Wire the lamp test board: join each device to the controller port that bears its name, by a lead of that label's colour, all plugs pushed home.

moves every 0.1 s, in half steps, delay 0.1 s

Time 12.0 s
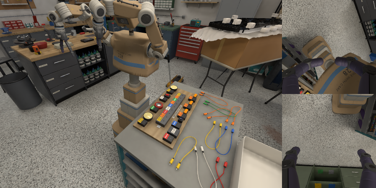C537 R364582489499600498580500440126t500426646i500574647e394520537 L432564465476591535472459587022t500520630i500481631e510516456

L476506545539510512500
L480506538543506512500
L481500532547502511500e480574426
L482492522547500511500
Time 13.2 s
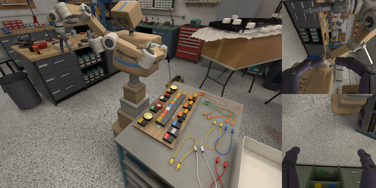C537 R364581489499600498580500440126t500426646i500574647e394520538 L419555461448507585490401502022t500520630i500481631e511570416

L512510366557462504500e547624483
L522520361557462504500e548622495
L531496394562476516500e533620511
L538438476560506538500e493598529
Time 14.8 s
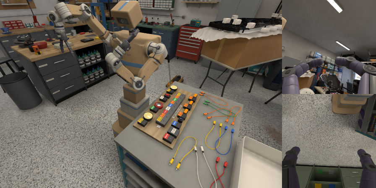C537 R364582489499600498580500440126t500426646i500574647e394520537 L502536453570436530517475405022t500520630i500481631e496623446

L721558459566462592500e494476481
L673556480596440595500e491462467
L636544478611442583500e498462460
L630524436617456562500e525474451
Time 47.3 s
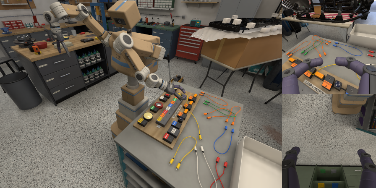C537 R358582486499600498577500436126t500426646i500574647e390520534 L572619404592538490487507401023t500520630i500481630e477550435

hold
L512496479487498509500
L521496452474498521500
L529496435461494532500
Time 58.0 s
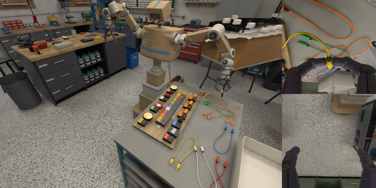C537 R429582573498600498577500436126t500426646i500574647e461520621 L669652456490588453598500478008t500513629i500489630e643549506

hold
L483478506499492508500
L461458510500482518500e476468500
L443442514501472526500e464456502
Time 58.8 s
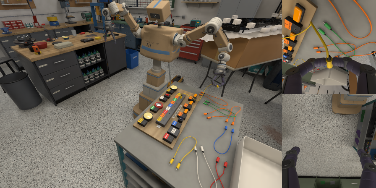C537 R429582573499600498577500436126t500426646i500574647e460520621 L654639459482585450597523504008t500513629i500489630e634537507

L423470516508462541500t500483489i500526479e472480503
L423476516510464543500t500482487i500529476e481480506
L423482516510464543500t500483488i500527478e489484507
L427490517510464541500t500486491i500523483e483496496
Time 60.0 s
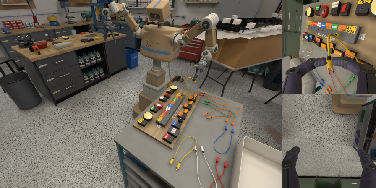C537 R429582573498600498577500436126t500426646i500574647e461520621 L607632467452569445516568571008t500513629i500489630e627532508

L425498518522472542500
L425500516523474544500
L423502516525474544500
L421510518527474544500
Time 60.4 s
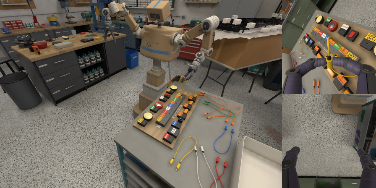C537 R429582573499600498577500436126t500426646i500574647e461520621 L591632469444562445481555581008t500513629i500489630e628536506

L419520518527476544500
L423540518529478543500t500491495i500516490e550594475
L439554514528478541500t500489493i500519487e597622500
L461554508522482534500t500487492i500521485e635642540
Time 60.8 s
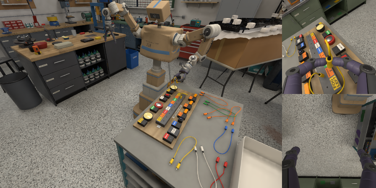C537 R429582573499600498577500436126t500426646i500574647e461520621 L573639473435553445450524583008t500513629i500489630e640556501

L477550506517488524500t500485490i500524482e614634555
L483550508514494519500t500483488i500526479
L487550507512496515500t500481487i500528476
L488550505507496509500
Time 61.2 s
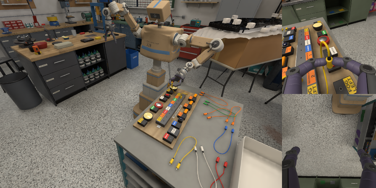C537 R430581573498600498577500436126t500426646i500574647e460520621 L568648473431548445440506580008t500513629i500489630e656576509

L492546505t500480487i500529476
L498528504t500482488i500528478
Lt500485491i500524483
Lt500489494i500519488
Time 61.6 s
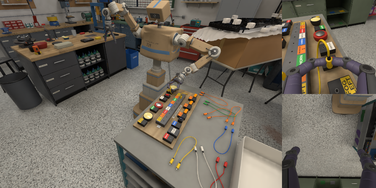C537 R429582573499600498577500436126t500426646i500574647e460520621 L566658474431546445438501579008t500513630i500488630e660591515

Lt500491495i500516490
L500498504
L500502504498502502500
L501506506496502504500
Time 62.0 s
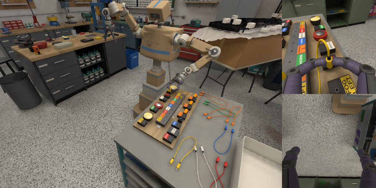C537 R429582573499600498577500436126t500426646i500574647e460520621 L566658474430546445439501579008t500513630i500489630e660591515

L501508506e499520506
L501508506496500502500e498518504
L500508504496500502500e498518504
L500510504e498516504
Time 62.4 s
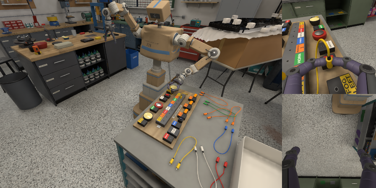C537 R429582573498600498577500436126t500426646i500574647e461520621 L566660474429544445439501579008t500513630i500489630e660594516

L500506504e498510502
L500504502e498508502
L500504502e498508502
L500504502
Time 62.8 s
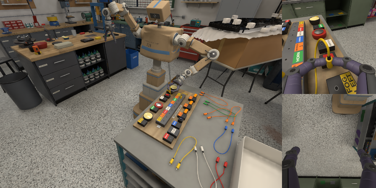C537 R429582573498600498577500436126t500426646i500574647e461520621 L566662474429543445439502580008t500513630i500489630e659596517

L500502504
L500502504
L500502502
L498502502
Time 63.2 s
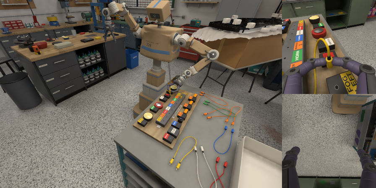C537 R429582573498600498577500436126t500426646i500574647e460520621 L566663475429543445439502579008t500513630i500489630e659598518

L498502502
L500502502
L500502502
L500502502
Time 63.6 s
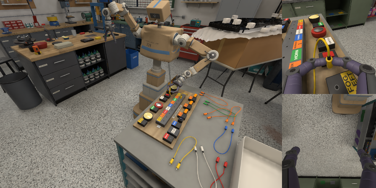C537 R429582573499600498577500436126t500426646i500574647e460520621 L566664474429543445439502579008t500513630i500489630e659599518

L500502502
L498502504
L498502504
hold
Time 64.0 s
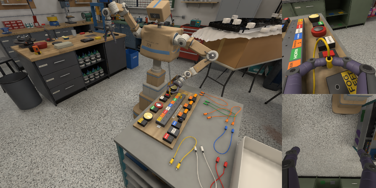C537 R429582573498600498577500436126t500426646i500574647e460520621 L566666474429543445439502580008t500513630i500489630e659600519

hold
hold
L500498502
L500502502
L500504502
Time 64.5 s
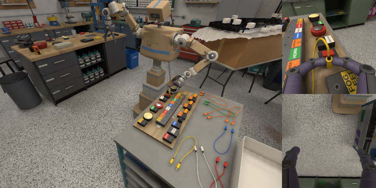C537 R429582573498600498577500436126t500426646i500574647e460520621 L566666474429543445439502580008t500513630i500489630e659601519

L500504502
L500504502
L498506504
L498506504
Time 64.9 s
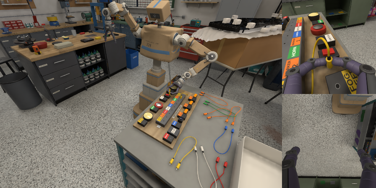C537 R429582573498600498577500436126t500426646i500574647e460520621 L566668474429543445439502579008t500513630i500489630e659602519

L500504502
L500504502
L500508502t500489494i500518489
Lt500487492i500521486
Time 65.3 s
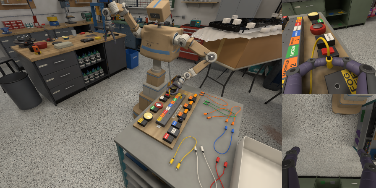C537 R429582573498600498577500436126t500426646i500574647e460520621 L566669474428543445439502579008t500513630i500489630e659603520

Lt500485491i500523483
Lt500484489i500526480
Lt500482488i500528478
hold
L502504504t500492495i500514492
L502498502t500501500i500500501
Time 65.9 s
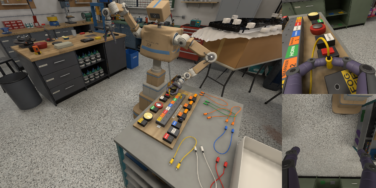C537 R429582573499600498577500436126t500426646i500574647e460520620 L566669474428542445439502579008t500513629i500489630e659604520

L502494502t500503500i500498500
L502492504t500504500i500496500
L502490504
L504488504i500497500
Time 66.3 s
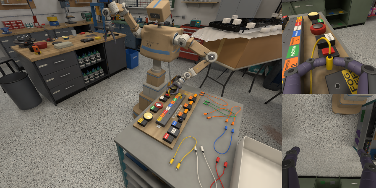C537 R429582573498600498577500436126t500426646i500574647e461520620 L566668474429543445439502579014t500516630i500486630e659603519

L502490504
hold
Li500499500
Lt500500501
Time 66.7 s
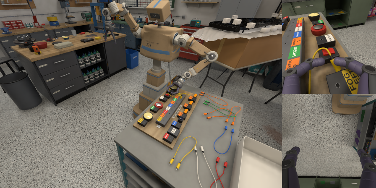C537 R429582573498600498577500436126t500426646i500574647e460520621 L566667474429543445439502579017t500517629i500484631e659601519

L500496504
hold
hold
hold
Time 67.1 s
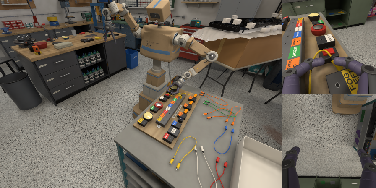C537 R429582573498600498577500436126t500426646i500574647e460520621 L566667474429543445439502579018t500517630i500483631e659601519

hold
hold
hold
hold
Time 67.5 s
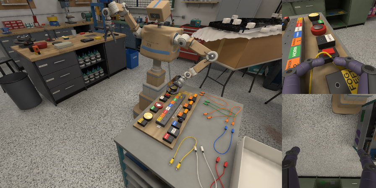C537 R429582573498600498577500436126t500426646i500574647e460520621 L566667474429543445439502579018t500517630i500483631e659601519

L500470502t500504500i500496500
L500440502
L500412502
L498396502
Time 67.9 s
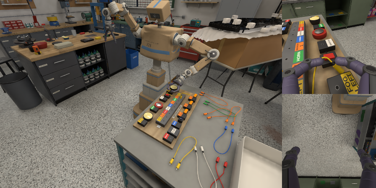C537 R429582573498600498577500436126t500426646i500574647e460520621 L567660474429543445439502579024t500521630i500480631e659596517

L498392504
L498394504
L500410502
L500432502e465414488
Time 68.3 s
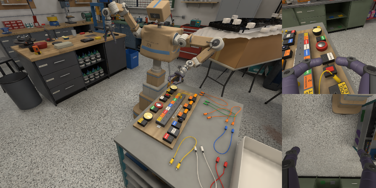C537 R429582573498600498577500436126t500426646i500574647e460520621 L566638474429543445439502580025t500521630i500479631e655571509

L500462502e475454492
hold
hold
L502496502
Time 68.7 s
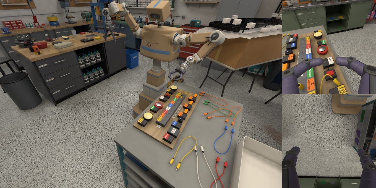C537 R429582573499600498577500436126t500426646i500574647e461520621 L566632474429543445439502579025t500521630i500479631e650558507

hold
L500496504
B500499500
B501491501
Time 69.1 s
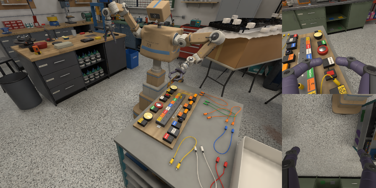C537 R429582573498600498577500436126t500426646i500574647e461520621 L567632474429543445439502579025t500521630i500479631e650558507

B504477503
B506461505
B508451506
B508446506
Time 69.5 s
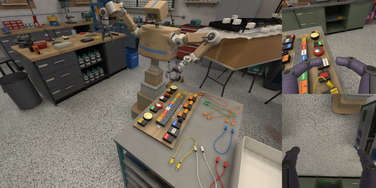C537 R420582578498600499578500437126t500426646i500574647e453520625 L559632480429543444439502579025t500521630i500479631e643559512

B508448506
B507457505
B505471504
hold
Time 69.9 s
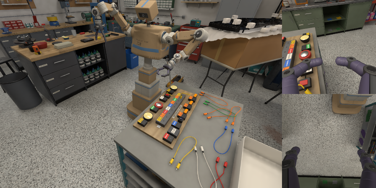C537 R402582586499600498579500438126t500426646i500574647e435520633 L542632491430543443437502578025t500521630i500479631e627558524

hold
hold
hold
hold
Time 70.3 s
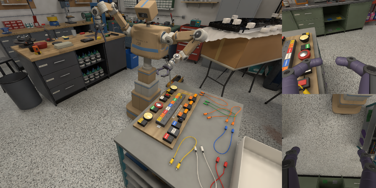C537 R403581586498600498579500439126t500426646i500574647e432520634 L543632491430543443437502578025t500521630i500479631e624558526

hold
hold
hold
hold
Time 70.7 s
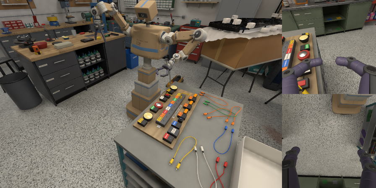C537 R402582586499600498579500438126t500426646i500574647e432520634 L542632491430543443437502578025t500521630i500479631e625558526

hold
hold
hold
L502498502496502496500
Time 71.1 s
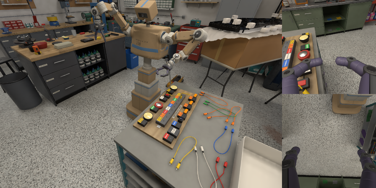C537 R402582586499600498579500438126t500426646i500574647e432520634 L542632491430543443437502578025t500521630i500479631e625558526

L506502501491506489500
L510504499484512482500
L514508497477518476500
L518510496471522469500e483480492
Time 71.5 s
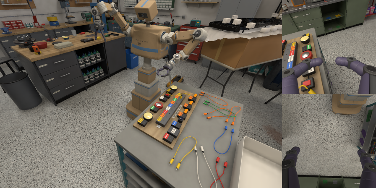C537 R402582586499600498579500438126t500426646i500574647e432520634 L544633490431545443443514581025t500521630i500479631e624557526

L522512496466526463500e479476490
L525512493461532456500e473472491
L529514491457538450500e471470491
L531514491452544445500e465468490
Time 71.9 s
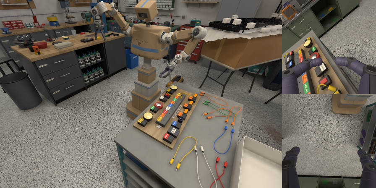C537 R402582586499600498579500438126t500426646i500574647e432520634 L548637489433550445469547582025t500521630i500479631e620553524

L533514491448550441500e461468488
L533512489445558437500e452466487
L535512488441566432500e448466487
L535508488441572432500e444470488
